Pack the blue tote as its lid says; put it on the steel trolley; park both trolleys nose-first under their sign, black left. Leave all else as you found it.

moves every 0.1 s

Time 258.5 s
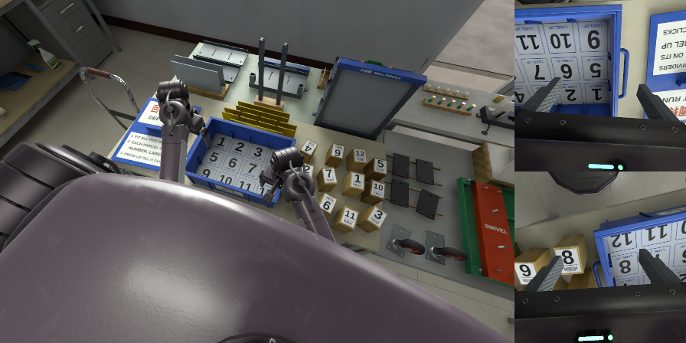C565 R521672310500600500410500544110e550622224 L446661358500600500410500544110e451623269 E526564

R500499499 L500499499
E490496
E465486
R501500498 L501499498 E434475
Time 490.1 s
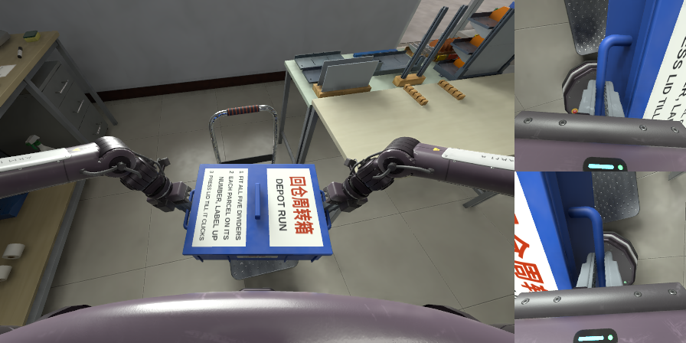C555 R557657319466594499594534501012e623552270 L449657320534594500594466498012e381553271 E500554

R501515499e499520501 L500516499e500521501
R500518499e499521501 L499518499e501522501
R500519499e499522502 L499518499e501522501
R501518498e499522501 L499518498e500521501
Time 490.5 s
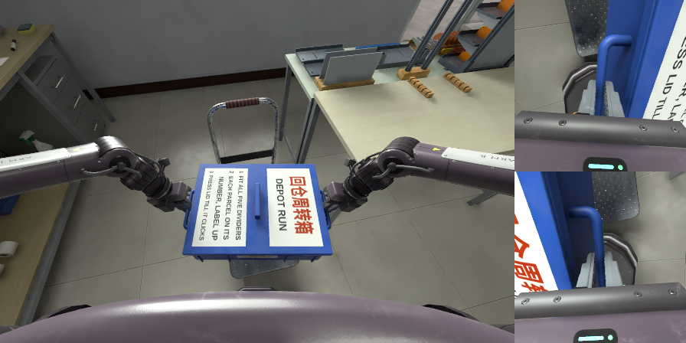C555 R557657319466594499594534501012e623552270 L449657320534594500594466499012e382553271 E500554

R501517499e500521501 L500517499e501521501
R501516499e500520501 L500516499e500521501
R500516499e500520501 L499516499e500521501
R500517499e500521501 L499517499e500521501
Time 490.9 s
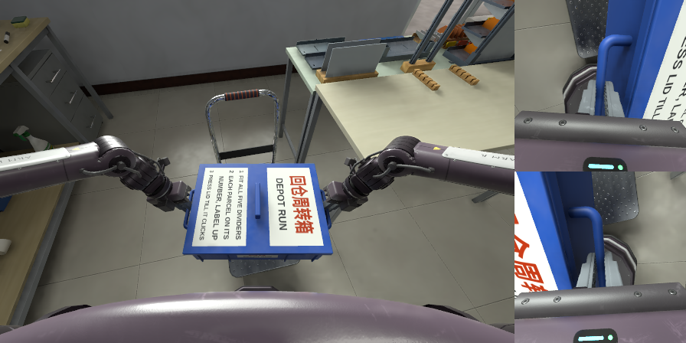C555 R557657320466594499594534501012e623552270 L449657320534594500594466499012e381553271 E500554

R500518498e500522501 L499519499e501522501
R501518498e500522501 L500519499e501522501
R501517499e500521500 L500517499e500521501
R501517499e500521501 L499516499e500521500
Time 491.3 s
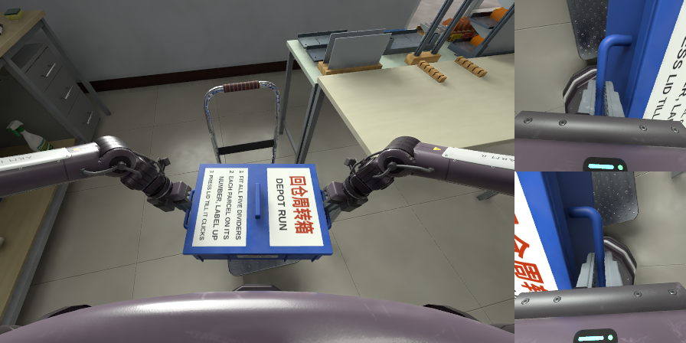C555 R557657320466594499594534501012e623552270 L449657320534594500594466498012e382553271 E500554

R500517499e499521501 L499517499e500521500
R500518498e499521501 L499518498e500521501
R501517499e500521501 L499517499e500521501
R501517499e500521500 L500517499e500522501
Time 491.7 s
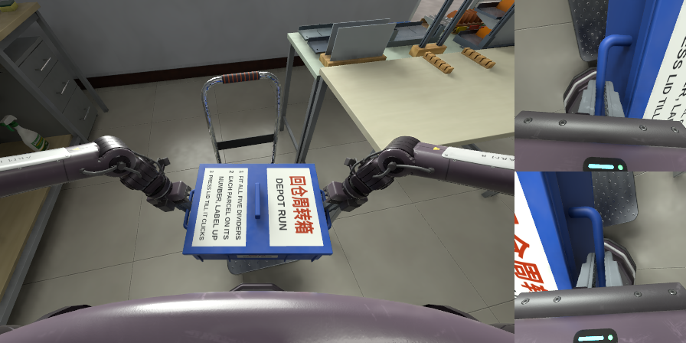C555 R557657320466594499594534501012e623552270 L449657320534594500594466499012e382553271 E500554

R501518499e500521501 L500518499e501522501
R500518499e500521501 L499518499e500521501
R500517499e500521501 L499517499e500521501
R501517499e500521500 L499517499e500522500
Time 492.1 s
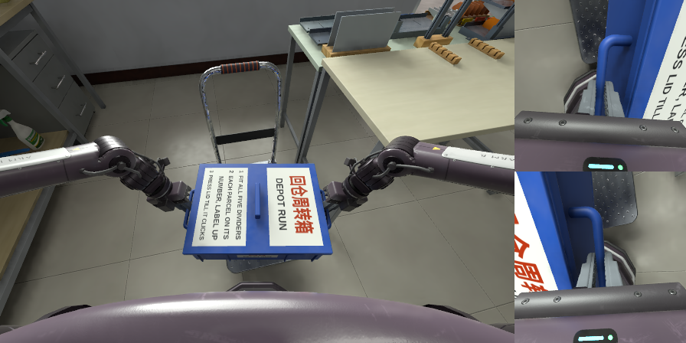C555 R557657320466594499594534501012e623552270 L449657320534594500594466499012e382553271 E500554

R501517499e500521500 L500517499e500522501
R501517499e500521500 L500517499e500521501
R500518499e500521501 L499518499e500521501
R500517499e500521500 L499517499e500521500
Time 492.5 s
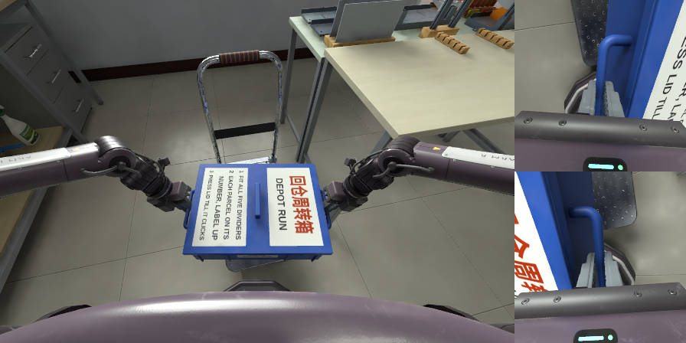C555 R557657320466594499594534501012e623552271 L449657320534594500594466499012e382553271 E500554

R501517499e500521500 L499517500e500522500
R501517499e500521500 L500516500e500521501
R501515499e500520499 L500515499e500520500
R501511499e501519499 L499511499e499519498
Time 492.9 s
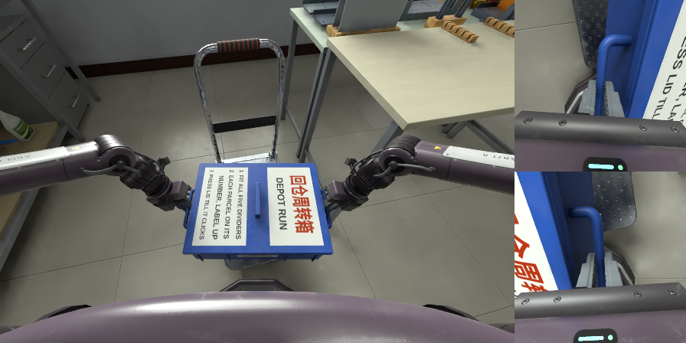C555 R557656320466594499594534501012e623552270 L449656320534594500594466499012e381553271 E500554

R500508499e500515499 L499508499e500515498
R500506499e500510500 L499505499e501510500
R501503499e500504502 L499503499e501507502
Re499503500
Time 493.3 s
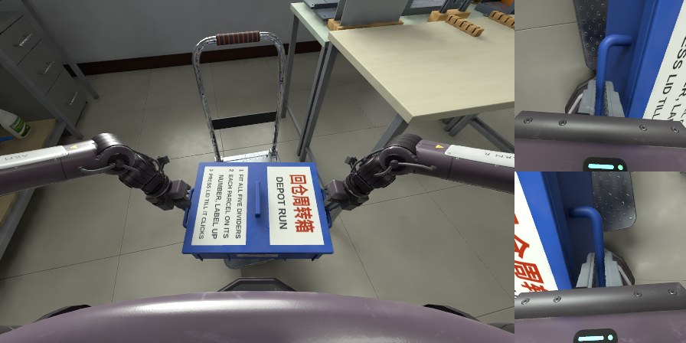C555 R557655320466594499594534501012e623553270 L449655320534594500594466499012e381554271 E500554

hold
hold
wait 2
R501498499 L499498499
R501504499e500506501 L499504499e501507500
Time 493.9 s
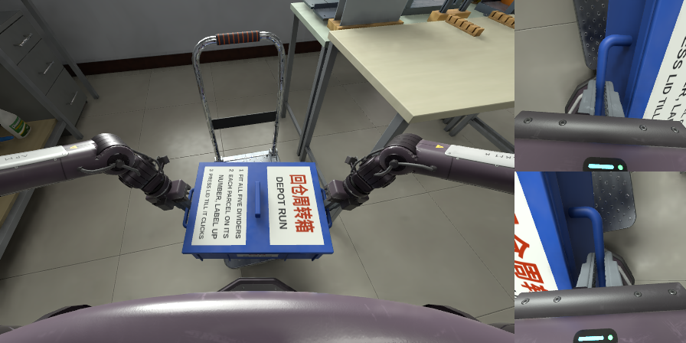C555 R557656320466594499594534501012e623553270 L449655320534594500594466498012e381554271 E500554

R501511499e500514500 L499511499e500514501
R501517499e500521500 L499517499e500521500
R501521499e500523501 L499521500e501523501
R501523499e499523502 L500523499e501524502
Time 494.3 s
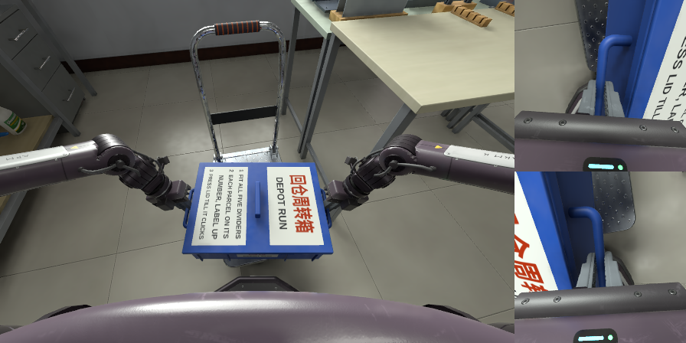C555 R557656320466594499594534501012e623553270 L449656320534594500594466498012e381554271 E500554

R501521499e499523501 L499521499e501522502
R500516500e500520500 L499516500e500520500
R500515500e500519500 L499516500e500520500
R501517499e500520500 L500517500e500521500
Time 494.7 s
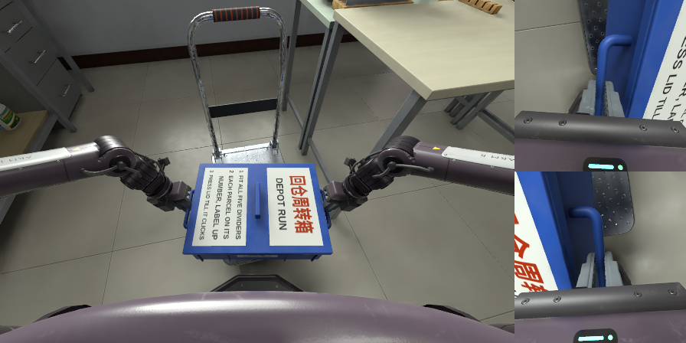C555 R557657320466594499594534501012e623553271 L449657320534594500594466498012e382555271 E500554

R501517499e500521500 L500517500e500521500
R501514500e501520499 L499514500e499520499
R500508500e501517499 L499508499e499517498
R500501499 L499501499
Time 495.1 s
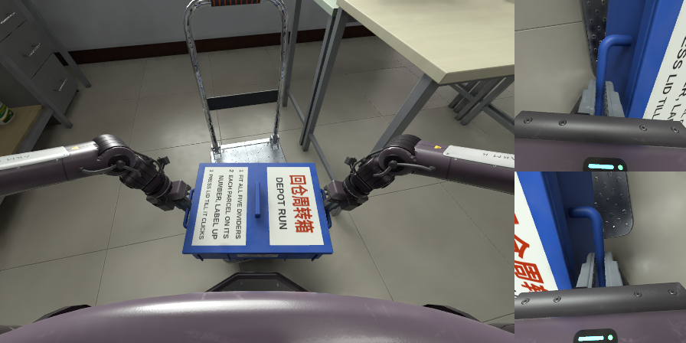C555 R557656320466594499594534501012e623553270 L449655320534594500594466499012e381554271 E500554

hold
hold
hold
L500496500
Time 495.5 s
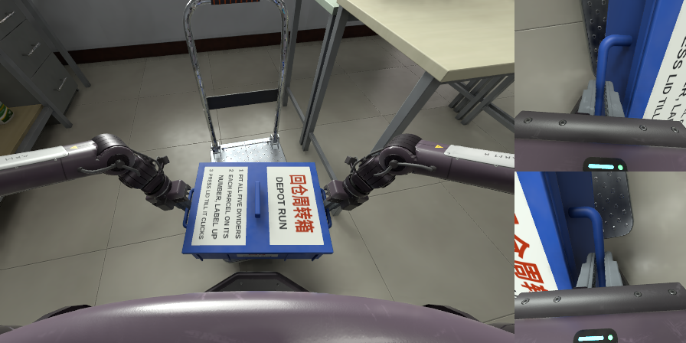C555 R557656320466594499594534501012e623553270 L449655320534594500594466498012e381554271 E500554

R501496500 L500496500
R502501505501500499500 L500501502500498501500
R502507512501500498500 L500508504500497502500
R503515521501498498500 L501517507500495502500
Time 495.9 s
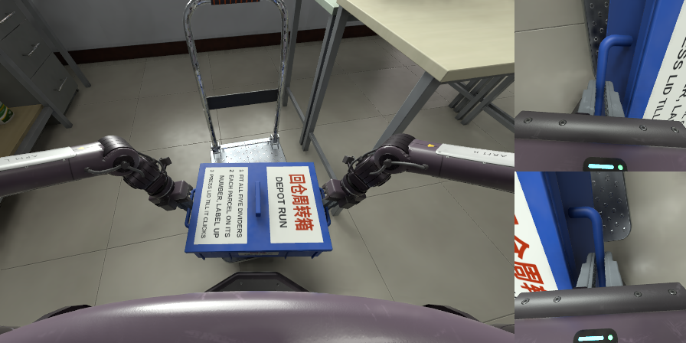C555 R558659324468595499595532502012e622554273 L449659322532595500595468501012e382555273 E500554

R504522528501496498500 L502523509500494502500
R505526531500496497500 L503526511500494503500
R505527533501496497500 L503526512500494503500
R504527534501495497500 L503527512500494503500
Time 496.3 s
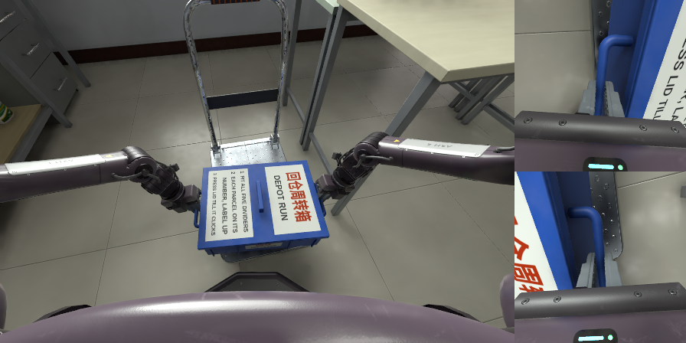C555 R559673337471596497595529510012e611559285 L451673327529596503595471509012e388561280 E500554

R504526533501495497500 L503527512500494503500
R504526533501495497500 L504526510500493502500
R504526532502495497500 L504525509500493502500e519517515
R503524524502497498500 L503524508500495502500e519517513
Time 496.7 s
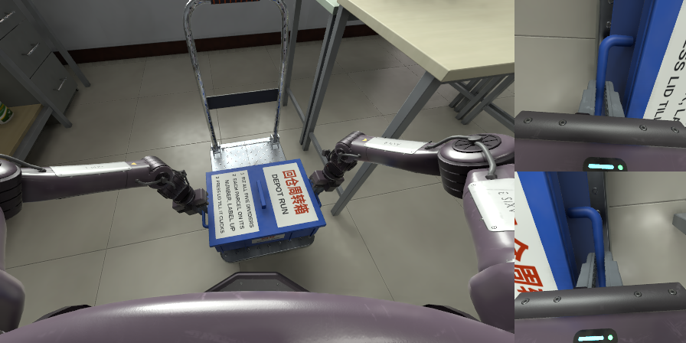C555 R560687351475597495595525518012e594569296 L453687331525597505595475518012e396569286 E500554

R503521515501499498500 L501521506e517516511
R502520508501500499500 L500519503e515515509
R502519504 L500519502501499501500e514516506
R503515501 L500515500e512513505
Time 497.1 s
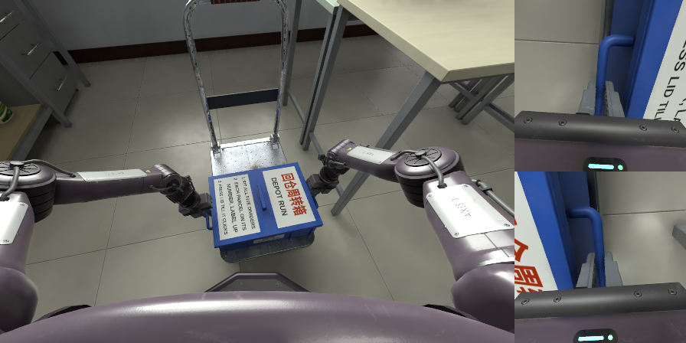C555 R561698354476597495595525519012e582579298 L454698333524597505595476519012e402576289 E500554

R502509500 L499509499e509509504
R501506500 L498506500e507508503
R502504500 L499505500e506509502
R502502499 L499501499e504506503
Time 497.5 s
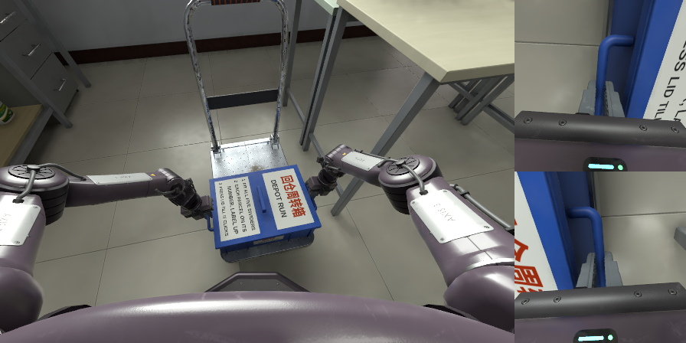C555 R561702356476597496595525519012e577584298 L454702334524597505595476519012e405579290 E500554

Le504504502
hold
hold
R502506498500501499510 L500506498500499500510
hold
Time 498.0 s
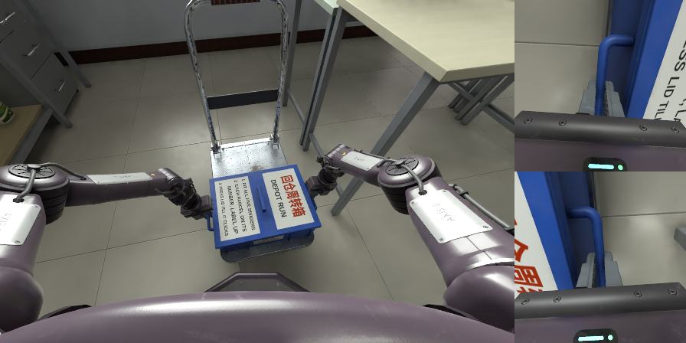C555 R560701357476597496595525519012e576585299 L454702335524597506595475519012e405579291 E500554

hold
hold
hold
L500497500500500500500
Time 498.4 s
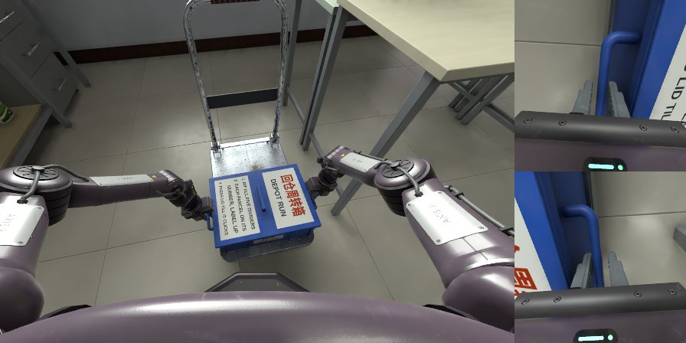C555 R561703356476597495595524519022e575586298 L454703334524597505595476519022e406580290 E500554

R500497498 L499496500
R502490499 L498490500
R503481500 L497481500
R504468499501500498500 L497469498500500502500
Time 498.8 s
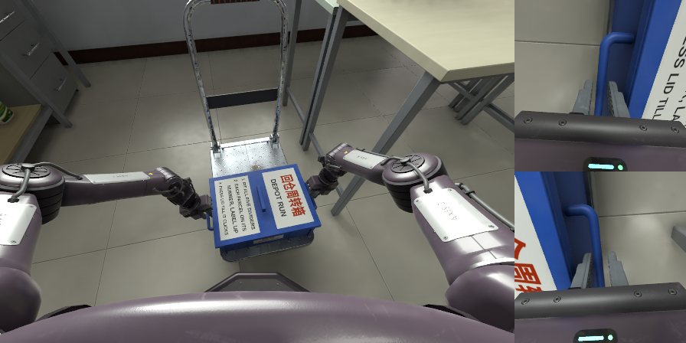C555 R562699356476597496595524519022e579582298 L453699334524597505595476519022e403577290 E500554

R504460495501500495538 L498461495499500505538
R504460486501500493500e531461499 L502461486498500507500
R504465475501500493500 L505466476498500508500
R504474474501500494500 L505474476499500506500e495484500
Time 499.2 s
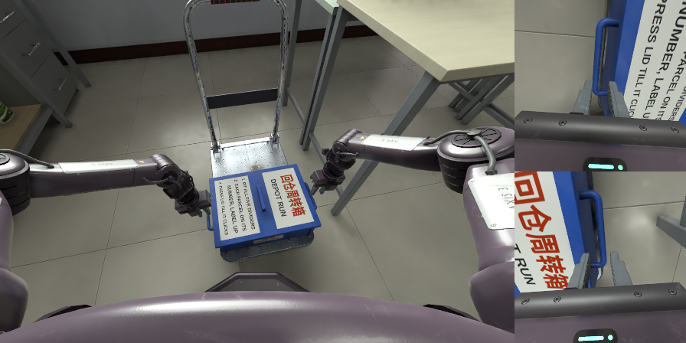C555 R564683350486599498597514519035e595565297 L454683328514599504597485520022e398568288 E500554

R502482481500500496500 L504482482499500504500e499488502
R501491489 L502491490e501495502
L501497497499500501500e501500501
R500499499500500500500
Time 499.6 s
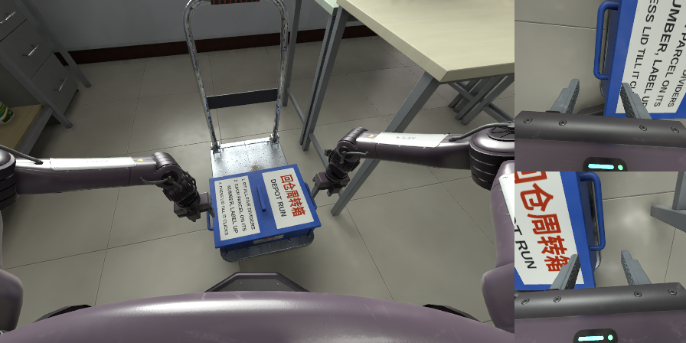C555 R565678345489599498598511519060e599561295 L454678323510599503597489520060e397565289 E500554

hold
R499499499
hold
hold
